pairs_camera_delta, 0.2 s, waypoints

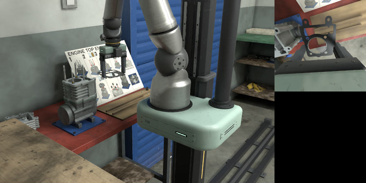R -103 -83 1188, 0 94 35, 78 -22 59, 93. Base. Camera 1273, -1 -94 -35

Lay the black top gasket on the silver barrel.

position x=-10 y=-15 z=-16 rotation rx=+0.1 ry=+8.4 rz=+3.1 grip=-4 | base forward=+0 left=+0 turn_left=+0.0
